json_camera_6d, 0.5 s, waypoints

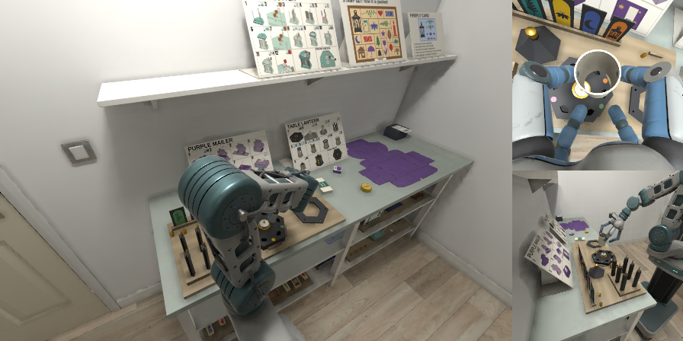R 53 119 793, -16 33 93, 98 16 11, 67, tips 0 -49 157, 49 0 158, 0 37 155, -37 0 155. Base. Camera 751, 0 -81 -58
{"arm": {"position": [0.053, 0.119, 0.793], "rotation": [0.117, -0.931, 0.345, 0.980, 0.165, 0.112], "gripper": 0.067, "thumb": [0.000, -0.049, 0.157], "index": [0.049, 0.000, 0.158], "middle": [0.000, 0.037, 0.155], "ring": [-0.037, 0.000, 0.155]}, "base": [0.000, 0.000, 0.000]}

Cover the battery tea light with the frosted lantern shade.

{"arm": {"position": [0.048, 0.168, 0.809], "rotation": [0.385, -0.831, 0.403, 0.881, 0.460, 0.107], "gripper": 0.070, "thumb": [0.000, -0.045, 0.157], "index": [0.043, 0.000, 0.157], "middle": [0.000, 0.044, 0.157], "ring": [-0.043, 0.000, 0.157]}, "base": [0.000, 0.000, 0.000]}
